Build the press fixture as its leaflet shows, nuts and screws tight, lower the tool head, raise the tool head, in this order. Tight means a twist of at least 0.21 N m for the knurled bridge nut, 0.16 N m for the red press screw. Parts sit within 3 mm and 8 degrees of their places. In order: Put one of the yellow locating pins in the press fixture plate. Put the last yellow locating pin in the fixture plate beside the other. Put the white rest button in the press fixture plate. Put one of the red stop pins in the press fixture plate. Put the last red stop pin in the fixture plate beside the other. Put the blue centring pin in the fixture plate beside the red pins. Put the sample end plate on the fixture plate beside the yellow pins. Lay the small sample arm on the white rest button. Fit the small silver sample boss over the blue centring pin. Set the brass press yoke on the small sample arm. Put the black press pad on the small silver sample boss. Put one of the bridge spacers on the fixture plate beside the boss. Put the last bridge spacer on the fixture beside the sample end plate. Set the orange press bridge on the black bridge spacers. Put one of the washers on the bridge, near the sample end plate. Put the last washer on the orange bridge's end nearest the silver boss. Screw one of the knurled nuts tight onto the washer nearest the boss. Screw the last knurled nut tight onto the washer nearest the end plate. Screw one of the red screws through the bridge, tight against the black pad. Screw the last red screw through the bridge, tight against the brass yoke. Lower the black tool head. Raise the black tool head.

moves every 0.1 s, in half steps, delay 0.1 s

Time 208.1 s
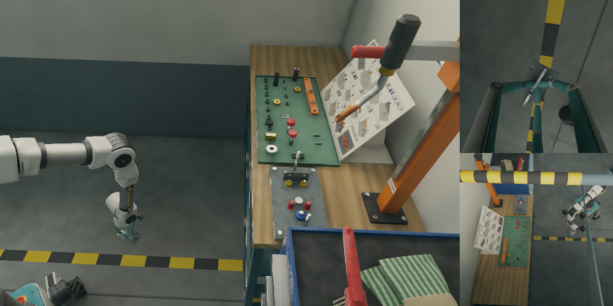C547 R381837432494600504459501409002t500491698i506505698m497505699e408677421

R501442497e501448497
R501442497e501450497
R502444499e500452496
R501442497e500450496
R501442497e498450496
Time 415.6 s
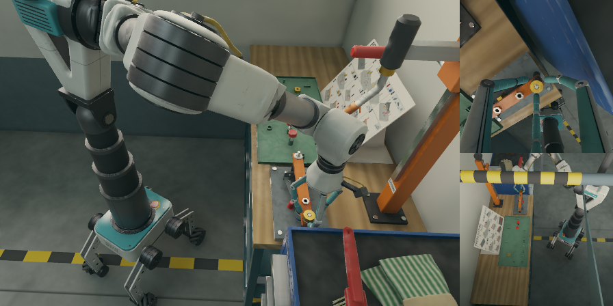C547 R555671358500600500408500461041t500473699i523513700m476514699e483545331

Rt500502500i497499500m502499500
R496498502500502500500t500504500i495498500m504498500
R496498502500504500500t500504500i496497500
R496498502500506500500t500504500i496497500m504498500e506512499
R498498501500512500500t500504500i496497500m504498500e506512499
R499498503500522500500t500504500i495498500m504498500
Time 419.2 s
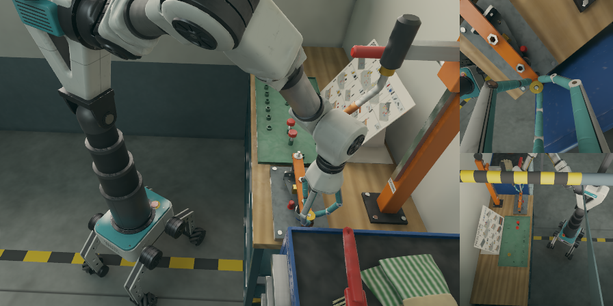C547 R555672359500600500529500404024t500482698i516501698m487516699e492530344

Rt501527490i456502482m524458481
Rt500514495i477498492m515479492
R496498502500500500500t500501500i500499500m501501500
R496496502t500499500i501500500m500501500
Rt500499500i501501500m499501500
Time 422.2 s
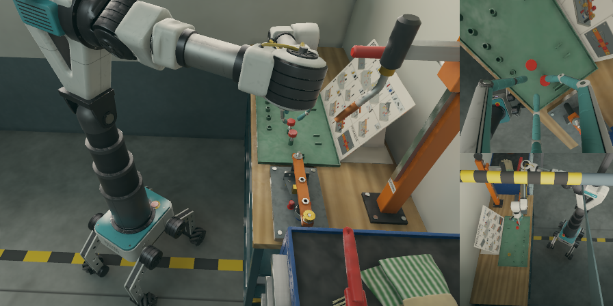C547 R556671464503600502531501405045t500471699i525515699m475515699e530586378

R533520635
R532520633
R532522633
R534522632500498496500
R534520632502498495500
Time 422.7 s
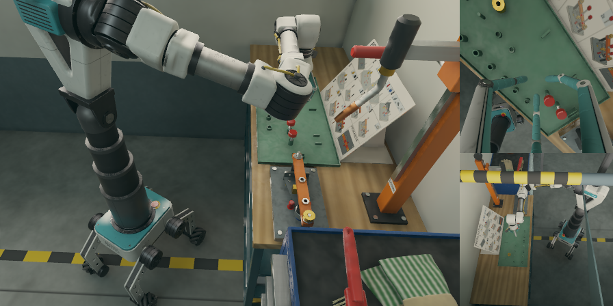C547 R564676492503600502530501405045t500471699i525515699m475515699e531607407

R534520632
R534520632e478516650
R533522630e472502655
R534520632502500495500e462488662
R532522622
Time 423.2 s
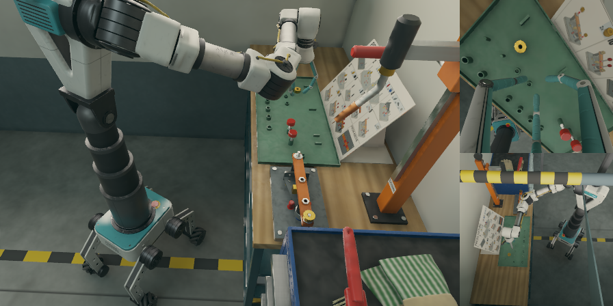C547 R572681520504600502531501405045t500471699i525515699m475515699e526610439

R528526606
R521530576
R512532543
R506526517
R501516502
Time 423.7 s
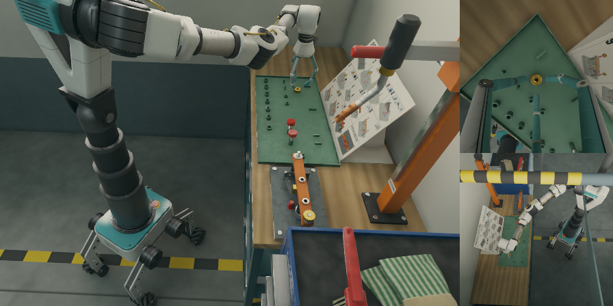C547 R577688538505600502531501405045t500471699i525515699m475515699e516606463

R499506498
hold
hold
hold
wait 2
R494496496
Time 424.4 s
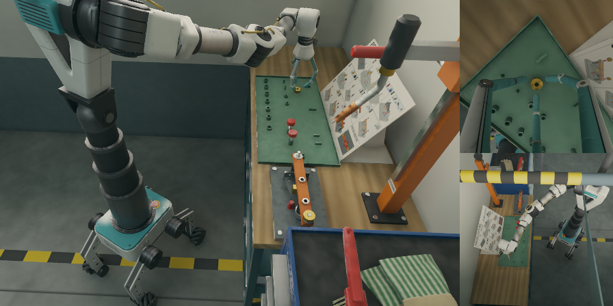C547 R578689538506600503531501405045t500471699i525515699m475515699e516606463

R492494493
hold
hold
hold
hold
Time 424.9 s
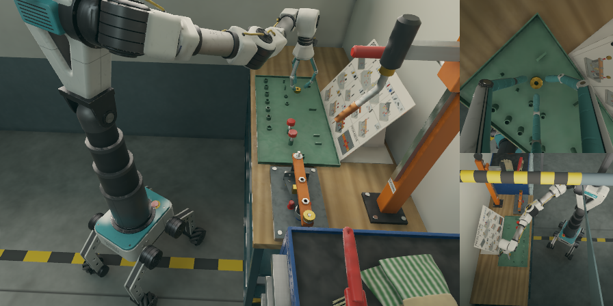C547 R577689538506600503531501405045t500471699i525515699m475515699e517607462

R496508497
R496520495502500499500
R494528496
R494526496
R494516496
hold
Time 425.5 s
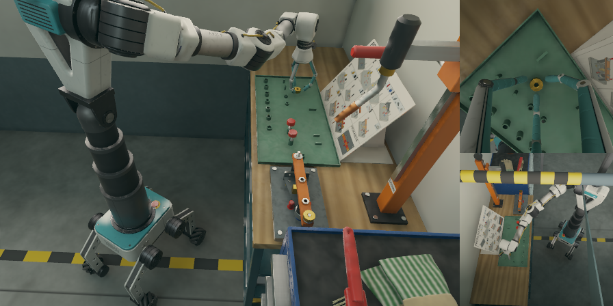C547 R577694538506600504531502405045t500471699i525515699m475515699e516609462

R496500497
hold
hold
hold
Rt500504500i496498500m503498500
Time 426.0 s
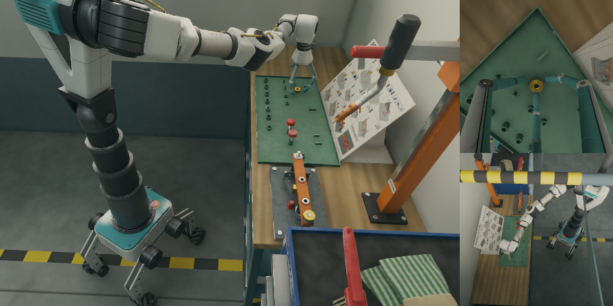C547 R577695538506600504531502405045t500471699i525515699m475515699e515609463

hold
Rt500504500m503498500
Rt500504500i496498500m503498500
Rt500504500m503498500
Rt500504500i497498500m503498500
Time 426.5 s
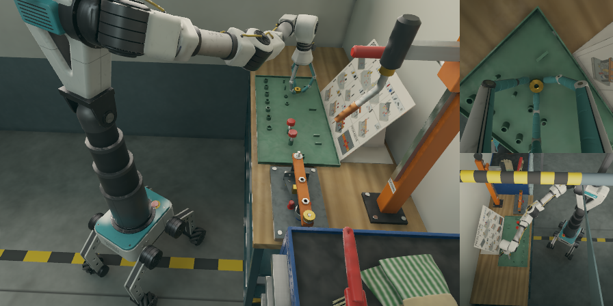C547 R577695538506600504531502405033t500478699i520511699m480512699e515609463

Rt500504500i497498500m503498500
Rt500504500i497498500m503498500
Rt500501500i500500501m500500501
Rt500511496i487492495m513492495
Rt500522492i473484488m527484488
Rt500530488i463479481m537478481
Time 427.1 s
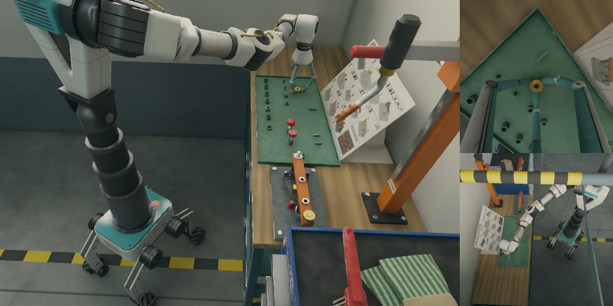C547 R577695538506600504531502405027t500481699i517510699m482511699e515609463

Rt500528489m536479482
R495494498
R495484498t500526490i466478483
R495468498m537479482
R493450486500492500500
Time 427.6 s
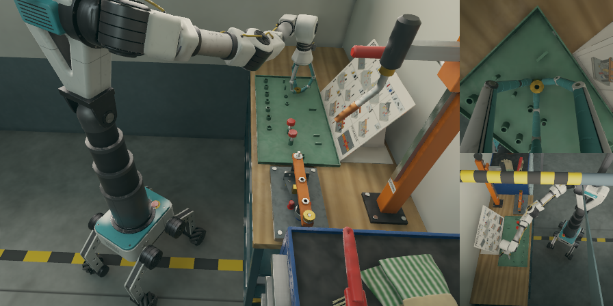C547 R577694538506600504531501405025t500483698i516511698m483510699e516609462

R488436466498476501500
R482436433496456502500e554498399
R476446403496434500500e561498367
R470460381494418501500
R467468370493408503500
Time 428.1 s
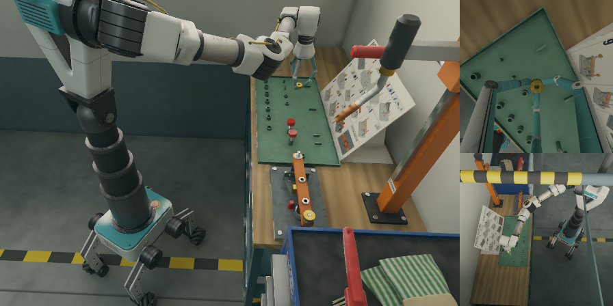C547 R575683527506600503555499416025t500483698i516510698m483510699e526609440

R466470368493404503500
R466472368493404503500
R466472368494404505500
R466472368494404505500
R467472370495404504500
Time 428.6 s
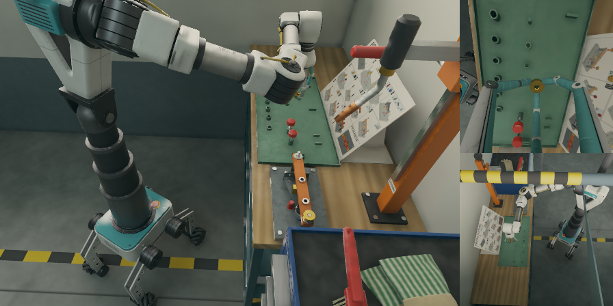C547 R568678500503600502595497469025t500483698i516510698m483510699e532603410

R467474370495404504500
R466474368496404506500
R466472368496404506500
R467472370498404505500
R469472369498406505500
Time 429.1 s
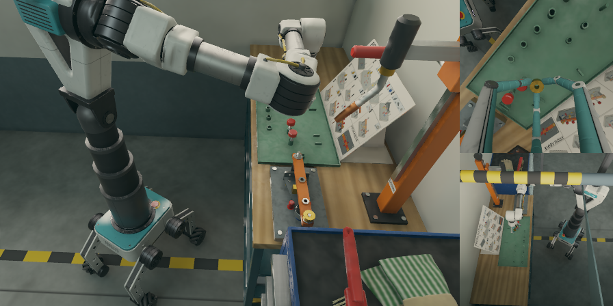C547 R562673473500600501593499536025t500483698i516510698m483510699e531587383

R469472369499406507500
R470472371499406507500
R468472371501404506500e455390415
R467472370501404506500i465478482m537480481e449392425
R468472371501406506500
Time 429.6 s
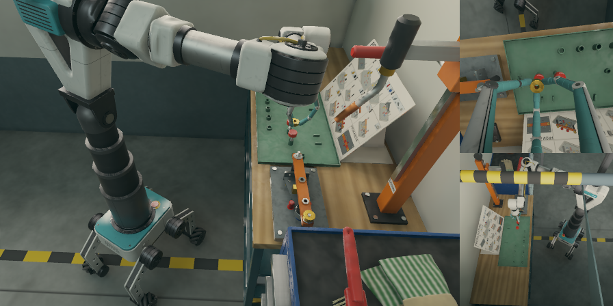C547 R556668446497600499549502587025t500483698i516510698m483510699e523564364

R467474370498406505500
R480476379500410504500
R502480393500416504500
R519488418500430504500
R527496445500448504500
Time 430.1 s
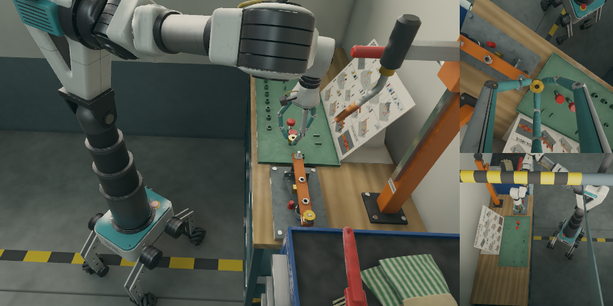C547 R552664421495600497488502599025t500483698i517510698m484511698e512547354

R521502470500468504500
R513504485
R504502494500494500500
R499502498499498498500
Rt500525491i464480482m536479482
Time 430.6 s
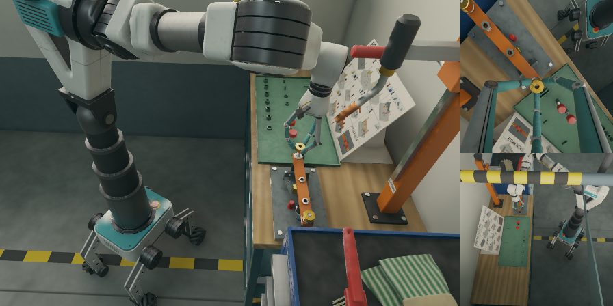C547 R556665415493600496470502595025t500483698i517510698m484511698e512547354

hold
hold
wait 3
R498498501
R499498503
hold
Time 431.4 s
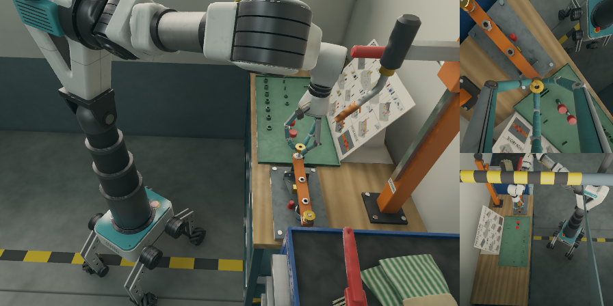C547 R556665416494600496469502595025t500482698i516510698m483510698e512547354

hold
hold
R496500500504500498500
R496504500506500499500
R496506500
R496508500504500498500
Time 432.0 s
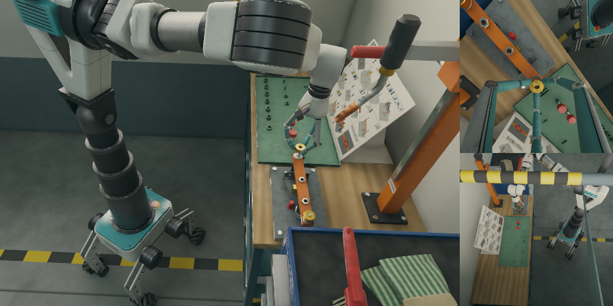C547 R556666416494600498469500595025t500482698i516510698m483510698e512546354

R497510499
R497512499
R497516499
R497520499
R497520499
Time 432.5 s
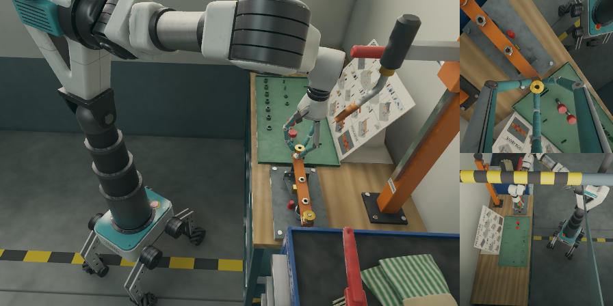C547 R556668416496600499469500595025t500483698i516511698m483510698e512547354

hold
Rt500526490i465478483m535479483
hold
hold
R496506500
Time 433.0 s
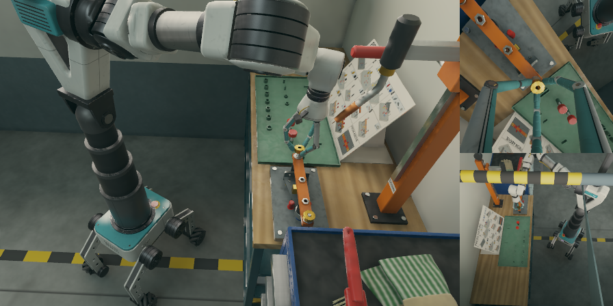C547 R556668416496600499469500595025t500484697i517511698m483511698e512547354

R496496500
R496490500
R496486500
R496486502
hold
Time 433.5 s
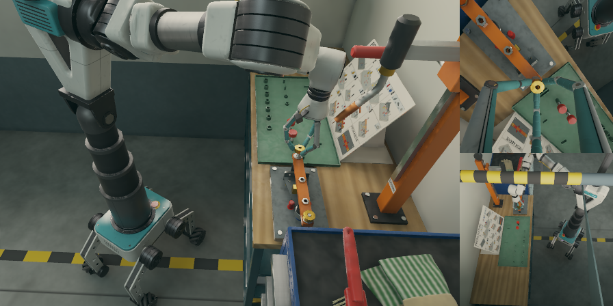C547 R556667416495600499469500595025t500483697i516511699m483510698e512546353

R496492502
hold
hold
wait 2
R496498497505500496500
R495498494511500490500
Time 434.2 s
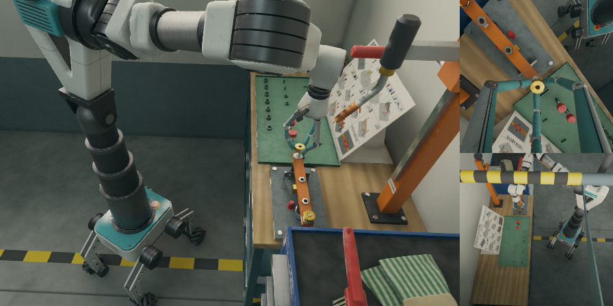C547 R556666416495600499469499595025t500483697i516511699m483510698e511546353

R492498493515500489500
R491498491513498490500
hold
R496498497505500496500
hold
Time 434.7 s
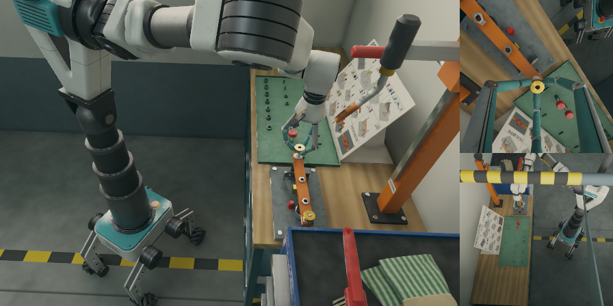C547 R556667415501600506468494595025t500483697i516511699m483510698e507542351

hold
Rt500526490i466478483m536480483
hold
hold
R496502502
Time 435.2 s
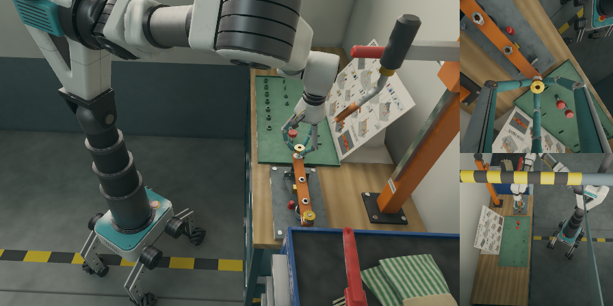C547 R556667415502600507469494595025t500484697i517511699m483511698e507541350

R496506502
R496510502
R498510501
R498514501
R497516499
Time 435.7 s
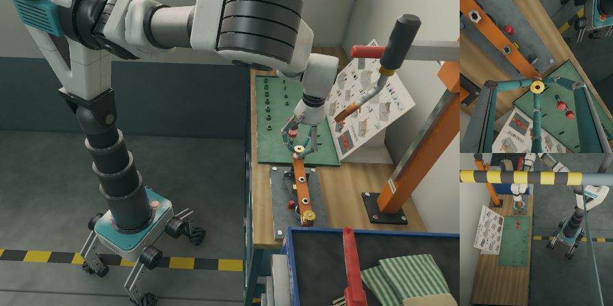C547 R556669416502600507469494595025t500483697i517511699m483511698e508542351

R497512499
hold
R496500500
hold
hold
R496498500500522500500e504512500
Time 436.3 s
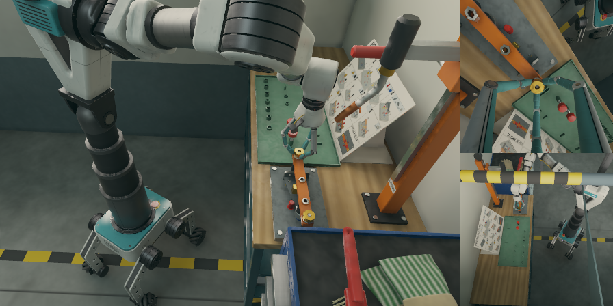C547 R556671416502600507469494595025t500483697i516510698m483510699e508543351

R496498500499548503500
R494498501500586504500
R495498503499616507500
R495498503500636509500
R495498503500644509500e509514505
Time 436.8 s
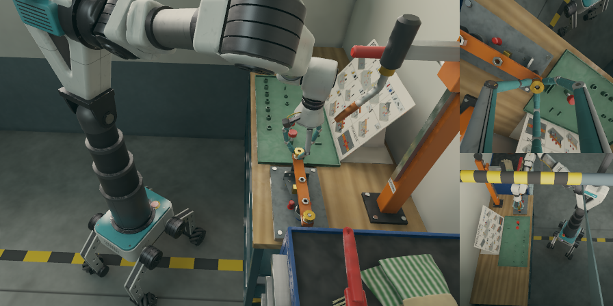C547 R556671416502600506517494598025t500483697i516510698m483511699e509544351

R495498503499646507500
R495498503499646507500
R495498503499648507500
R495498504499648507500
R495498504499648507500
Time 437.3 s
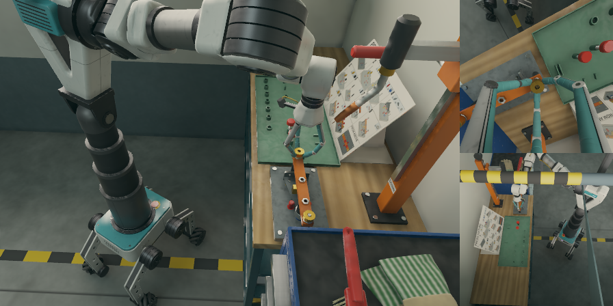C547 R556671416502600504594497534025t500483697i517510698m484511698e509544352

R495498504498648505500e508516503
R497498504498648505500
R497498504498648505500
R497498504500648504500i464480483m534478483
R497500504499648503500
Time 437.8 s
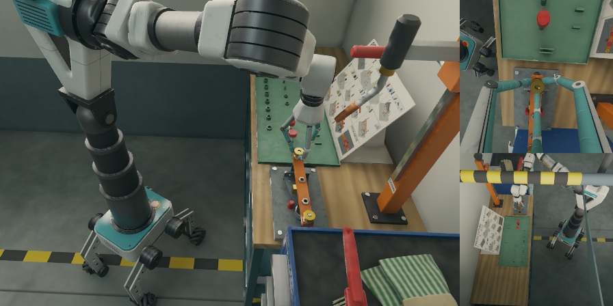C547 R556671416501600501577500436025t500483697i517510698m484511698e510546352

R499498503499648503500
R498498501499640503500e509516505
R498498501498602501500
hold
R496498500500522500500
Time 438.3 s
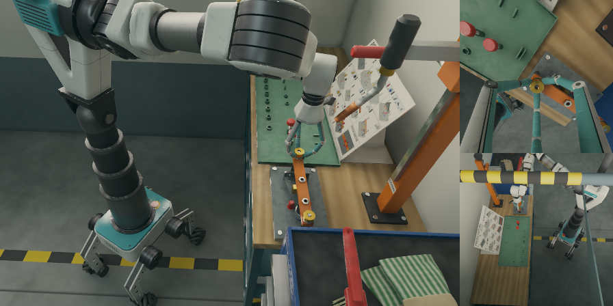C547 R556671416500600500495500400025t500483697i517510698m484511698e511547353

hold
hold
hold
R496500500502496499500t500514495i481490493m517489493
R496500500500490500500t500501500i500500501m500500501
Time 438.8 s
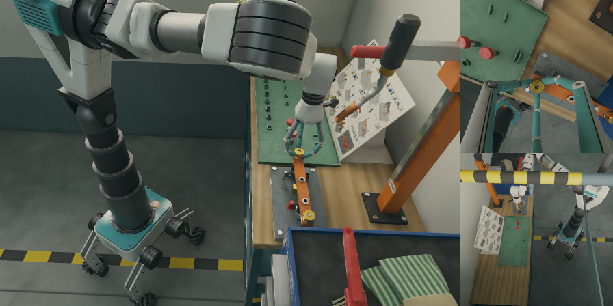C547 R556671416500600500490500401025t500483697i517510698m484511698e511547353

R496498500500468500500t500499500i501500500m499500500
R496498502501444502500t500499500i501500500m499501500
R497498499501408502500t500498500i501500500m499501500
R497498499503378501500t500498500i501500500m498502500
R497496499502358499500t500497500i502501500m498502500
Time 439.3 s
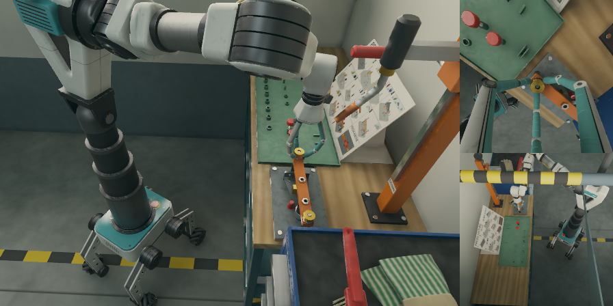C547 R556671416499600500535500406031t500480698i520512699m481512699e511547353

R498496501502350499500
R498496501500348500500t500497501i502501500m498501500e502506499
R497496499500348500500t500497501m497500500
R497498499500346500500t500497501i501500500m497500501
R497496499500346500500t500497501
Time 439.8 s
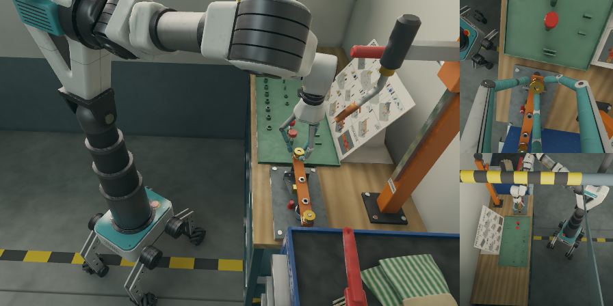C547 R556671416500600500599500486039t500475699i522513699m477513699e511547353

R497496499500346500500i501500500
R497496499500348500500e502506499
R497498499500346500500
R498498501500346500500
R498498501500346500500
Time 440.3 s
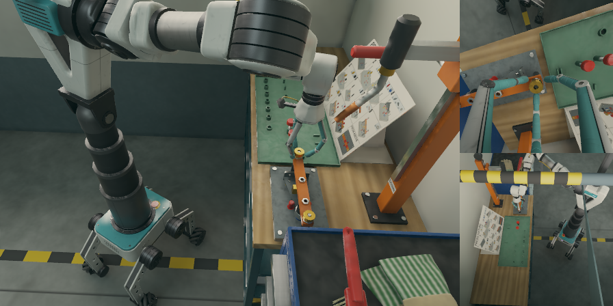C547 R556671416500600500558500582041t500473700i523513699m476513700e511546353

R498496501500348500500
R497496499500348500500
R497496499500346500500e502508499
R497496499500346500500
R497496499500346500500
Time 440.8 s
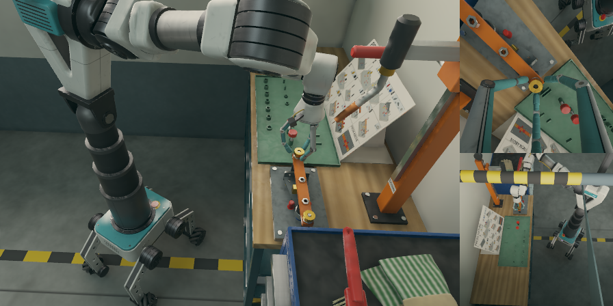C547 R556670416500600500454500589041t500473700i523513699m476513700e511546353

R497496499500346500500
R497496499500346500500
R497496499500346500500
R497498499500348500500
R497498499500348500500e502506499
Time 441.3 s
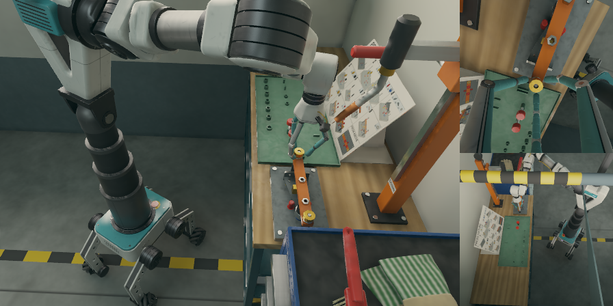C547 R556670416500600500400500500041t500473700i523513699m476513700e511546353

R496498502502346499500
R496496502502346499500
R496496500500354500500
R497496499500396500500
R497498499500442500500
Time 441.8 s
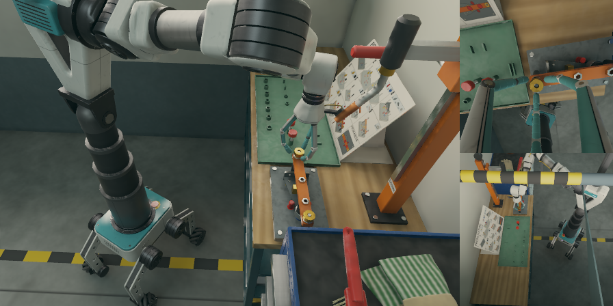C547 R556670416500600500447500415041t500473700i523513699m476513700e511545353

hold
hold
hold
hold
Rt500505500i496498500m505497500
R498496501500502500500
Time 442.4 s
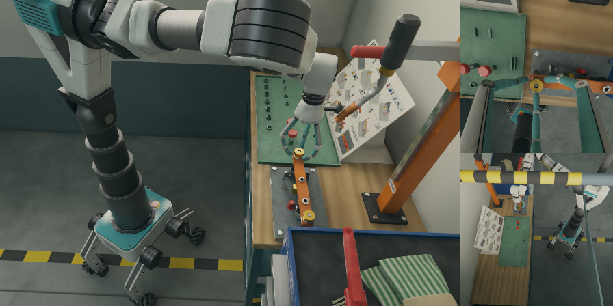C547 R556670416500600500456500410039t500474700i523513699m477513700e511545353

R498496501500504500500t500505500m505497500
R498496501500506500500t500505500i496498500m505497500
R496498500500512500500t500505500i496498500m505497500
R496498500500524500500t500501500m501500500
R496498500500562500500t500507498i492496498m509495497e501508497
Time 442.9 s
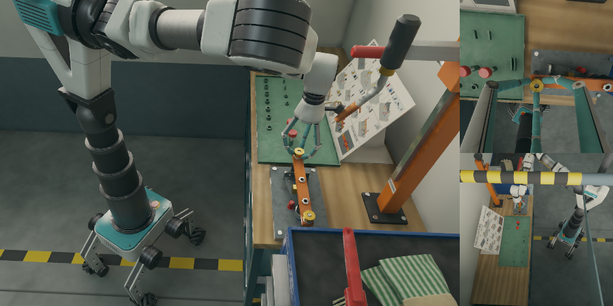C547 R556670416500600500450500413028t500480700i519510700m483510700e511545353

R497498499500604500500t500518493i478488491m522486490
R497498499500636500500t500523491i472486488m527483487
R497498499499650498500m525483489
R497496499499654498500
R496496500500656500500t500522492i472485488m527482488e502508499
